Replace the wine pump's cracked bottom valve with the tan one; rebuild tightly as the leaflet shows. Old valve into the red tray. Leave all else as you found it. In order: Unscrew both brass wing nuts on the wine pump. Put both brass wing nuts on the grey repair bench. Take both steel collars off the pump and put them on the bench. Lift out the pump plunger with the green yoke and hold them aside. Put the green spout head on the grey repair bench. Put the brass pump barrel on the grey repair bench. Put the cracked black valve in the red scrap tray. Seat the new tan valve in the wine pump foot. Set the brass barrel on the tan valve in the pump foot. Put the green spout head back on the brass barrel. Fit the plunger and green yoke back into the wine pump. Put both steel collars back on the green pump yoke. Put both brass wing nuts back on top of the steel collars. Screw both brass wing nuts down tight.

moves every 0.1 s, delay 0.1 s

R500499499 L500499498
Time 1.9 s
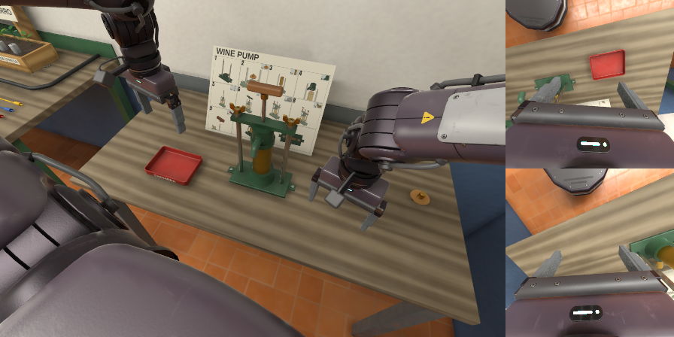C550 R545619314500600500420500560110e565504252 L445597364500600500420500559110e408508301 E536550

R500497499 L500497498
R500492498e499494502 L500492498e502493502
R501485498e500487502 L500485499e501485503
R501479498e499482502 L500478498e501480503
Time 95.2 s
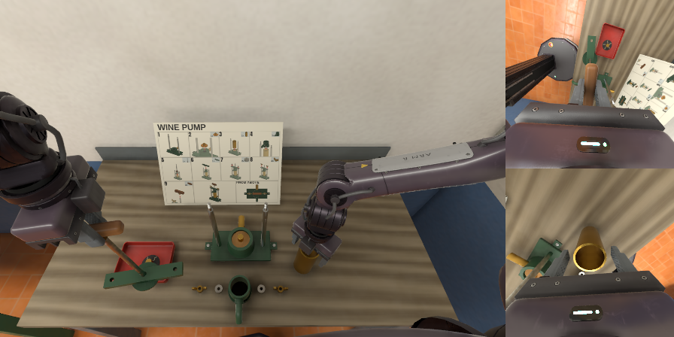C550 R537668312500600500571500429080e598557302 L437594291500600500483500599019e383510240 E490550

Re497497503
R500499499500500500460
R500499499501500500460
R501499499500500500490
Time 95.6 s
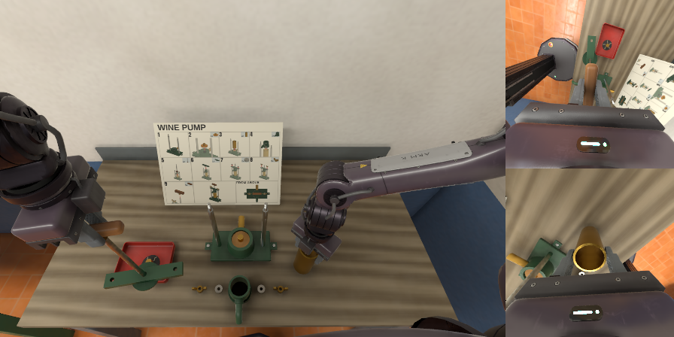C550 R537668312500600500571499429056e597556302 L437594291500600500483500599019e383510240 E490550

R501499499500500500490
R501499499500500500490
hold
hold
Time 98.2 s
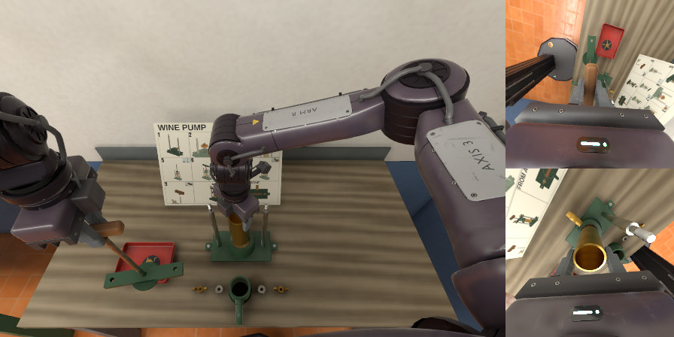C550 R489649326500600499571499429056e556550316 L437594290500600500483500599019e384510239 E490550

R501501498
hold
hold
hold
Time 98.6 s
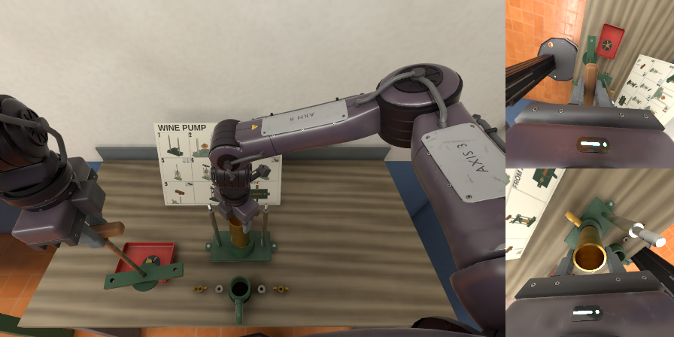C550 R489652326500600500571499429056e555551317 L437595290500600500483500599019e384510240 E490550

hold
R502497499
R503497499
hold
hold
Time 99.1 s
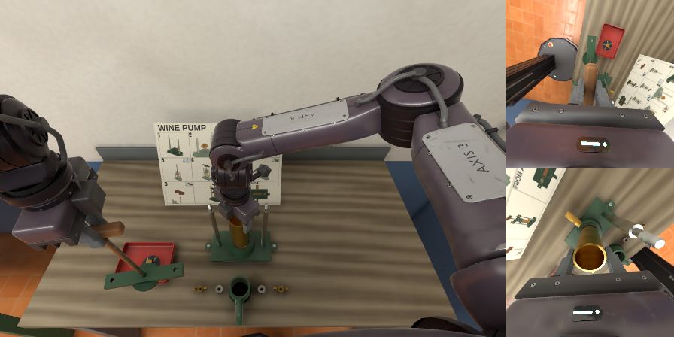C550 R490652326500600500571499429056e556551317 L437595290500600500483500599019e384510240 E490550

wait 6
R501500499
R501503499
R501505499
R501504499
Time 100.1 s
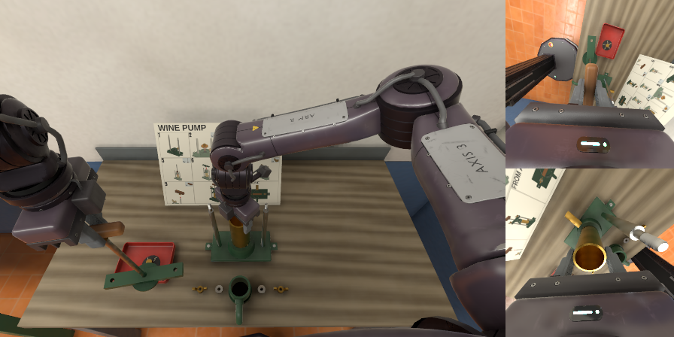C550 R490653326500600500571499429056e555552317 L437595290500600500483500599019e383510240 E490550

R501501499
hold
R501498498
hold
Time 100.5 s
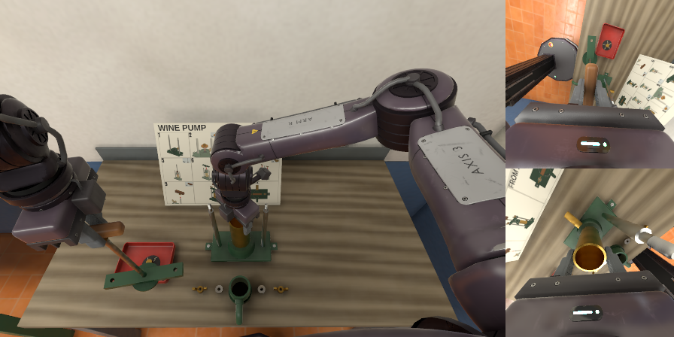C550 R489655326500600500571499429056e555553317 L437595290500600500483500599019e383510240 E490550

R501500499500500500524
hold
hold
hold
